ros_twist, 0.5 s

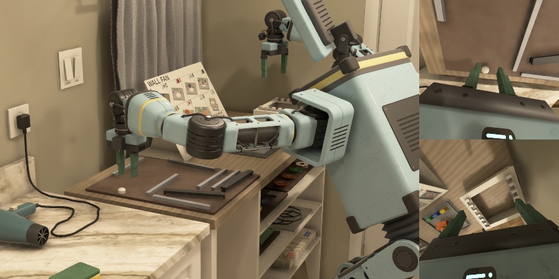R 659 -314 214, 0 0 -100, 0 -100 0, 110. L 480 583 67, -1 -1 -100, -98 -21 1, 36. Base. Camera -960 1743 706, 66 -69 -28, -72 -69 0

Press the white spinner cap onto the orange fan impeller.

right_twist: {linear: {x: 0.000, y: 0.000, z: 0.000}, angular: {x: 0.00, y: 0.00, z: 0.00}}
right_gripper: {position: 0.110}
left_twist: {linear: {x: -0.004, y: 0.046, z: -0.019}, angular: {x: 0.01, y: 0.00, z: 0.00}}
left_gripper: {position: 0.036}
cmd_vel: {linear: {x: 0.000, y: 0.000}, angular: {z: 0.000}}
